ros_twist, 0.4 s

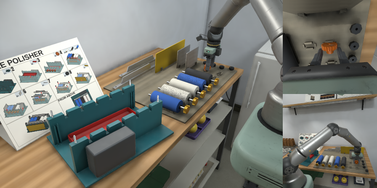R 476 -455 857, 0 0 -100, 0 -100 0, 44. Base. Camera 35 725 1408, 53 -67 -52, -79 -61 0

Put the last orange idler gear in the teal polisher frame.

twist: {linear: {x: 0.000, y: 0.000, z: 0.000}, angular: {x: 0.00, y: 0.00, z: 0.00}}
gripper: {position: 0.011}
cmd_vel: {linear: {x: 0.000, y: 0.000}, angular: {z: 0.000}}
